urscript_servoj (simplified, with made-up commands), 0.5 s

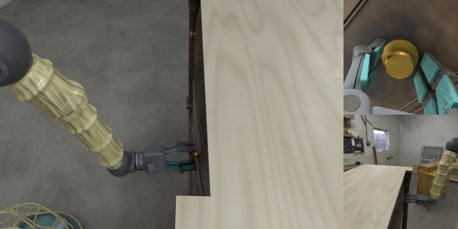R joints 132 28 -27 120 -158 -83 61, 596 -761 82, 50 -87 1, -43 -26 -87, 58. Torso joints 761. Camera 287 -892 772, 51 30 -81, 43 -90 -6
servoj([2.3035, 0.4973, -0.4713, 2.0869, -2.7624, -1.4567, 1.0571])
rq_move(124)
set_torso([0.761])

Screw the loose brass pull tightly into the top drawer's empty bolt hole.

servoj([2.1718, 0.2863, -0.5874, 2.0864, -2.6764, -1.3416, 0.6829])
rq_move(126)
